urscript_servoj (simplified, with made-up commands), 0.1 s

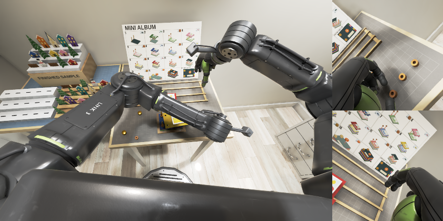R joints 80 37 -69 111 56 -88 57, 509 -108 195, -1 0 -100, 98 18 -2, 74, tips 15 2 124, 24 92 125, 7 92 125, -10 40 66, -21 39 59. L joints 76 -10 -104 98 39 -92 108, 361 -155 23, 0 0 -100, -100 8 0, 13, tips 18 -27 107, 18 -66 108, 6 -44 74, -10 -40 66, -21 -39 59. Torso joints 390. Base. Head 5 57. Camera 93 4 546, 55 5 -84, 9 -100 0
right: servoj([1.3892, 0.6540, -1.1961, 1.9321, 0.9797, -1.5353, 0.9912])
right: rq_move(58)
right: set_thumb([0.015, 0.002, 0.124])
right: set_index([0.024, 0.092, 0.125])
right: set_middle([0.007, 0.092, 0.125])
right: set_ring([-0.010, 0.040, 0.066])
right: set_little([-0.021, 0.039, 0.059])
left: servoj([1.3267, -0.1690, -1.8087, 1.7136, 0.6794, -1.6114, 1.8887])
left: rq_move(221)
left: set_thumb([0.018, -0.027, 0.107])
left: set_index([0.018, -0.066, 0.108])
left: set_middle([0.006, -0.044, 0.074])
left: set_ring([-0.010, -0.040, 0.066])
left: set_little([-0.021, -0.039, 0.059])
set_torso([0.390])
set_base([0.000, 0.000, 0.0000])
set_head([0.0861, 0.9873])

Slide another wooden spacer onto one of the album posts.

right: servoj([1.3907, 0.6505, -1.2013, 1.9376, 0.9653, -1.5435, 1.0034])
right: set_thumb([0.015, 0.003, 0.124])
right: set_index([0.023, 0.092, 0.125])
right: set_little([-0.022, 0.039, 0.059])
left: servoj([1.3198, -0.1633, -1.8150, 1.7095, 0.6704, -1.6021, 1.8872])
left: rq_move(222)
left: set_thumb([0.018, -0.027, 0.106])
left: set_middle([0.006, -0.044, 0.075])
left: set_little([-0.021, -0.040, 0.058])
set_base([0.000, 0.000, 0.0003])
